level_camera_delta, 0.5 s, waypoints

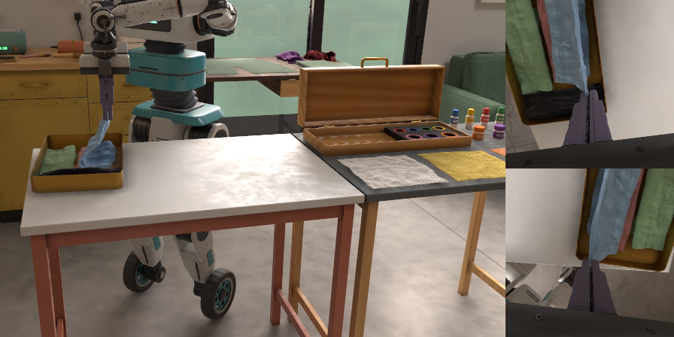R -441 435 1803, 1 100 0, -98 1 -21, 2. L -391 435 1573, 0 100 0, 98 0 21, 2. Base. Camera 618, 1 35 94, 100 -3 0

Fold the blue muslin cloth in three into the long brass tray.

R500500500500500500498 L500501501500500500501 B500500500
